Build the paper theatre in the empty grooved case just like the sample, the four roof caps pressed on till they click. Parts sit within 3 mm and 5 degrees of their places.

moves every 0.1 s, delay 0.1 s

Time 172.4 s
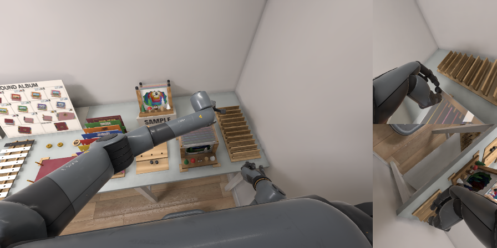C554 R582665310564540566429563531015t516531623i525563624m506562624r487540566e585592196 L531652374512599491471495404010t516472623i525437625m506455564r486457557e451590295 E492555

L500487499m500500506r500501505
L498488495503500503500i500499500m500500506r500501505
L496493491505500506500r500501504
L496498489506500507500r500501503
L496501490506500507500m500500501r500501502
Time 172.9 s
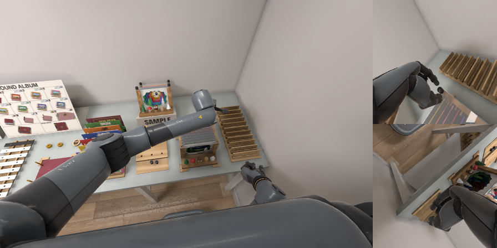C554 R582665310564540566429563531015t516531623i525563624m506562624r487540566e585592196 L530647372508600495472498404011t517473623i525435625m506456574r487459565e448590295 E492555

L498505493504500505500
L499509497e500500500
L500511499
L500513499
L500513499
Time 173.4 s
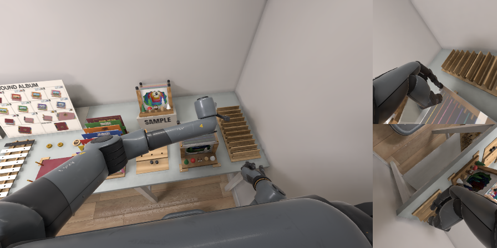C554 R582665310564540566429563531015t516531623i525563624m506562624r487540566e585592197 L529649370501600502472503404011t517473623i525435624m506456575r487460567e447591294 E492555

hold
Li500498501
hold
L499511498i500497502
L499504498
L497497497498501502500i500497502
